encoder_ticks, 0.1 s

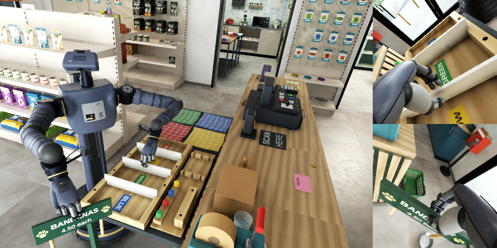R joints 96 20 -71 31 69 -69 8, 788 -266 252, 0 0 -100, 100 4 0, 6, tips 14 36 124, 23 57 125, 6 56 124, -10 42 56, -22 42 51. L joints 63 63 -71 122 71 -50 8, 470 157 77, 6 -5 -100, -62 78 -8, 22, tips 15 -28 125, 24 -66 126, 6 -65 126, -10 -40 66, -21 -39 60. Torso joints 633. Base. Camera 1440 -309 929, -70 52 -49, 58 82 5
3135,2274,1245,2403,2837,1268,2137,6,14,36,124,23,57,125,6,56,124,-10,42,56,-22,42,51,2760,2760,1236,3440,2851,1475,2137,22,15,-28,125,24,-66,126,6,-65,126,-10,-40,66,-21,-39,60,633,0,0,2048

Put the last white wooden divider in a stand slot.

3134,2281,1243,2422,2835,1264,2149,0,19,74,104,21,43,119,4,35,111,-10,43,56,-21,42,51,2790,2763,1246,3449,2878,1450,2144,28,15,-25,125,24,-68,126,6,-69,126,-10,-40,66,-21,-40,59,633,0,0,2048
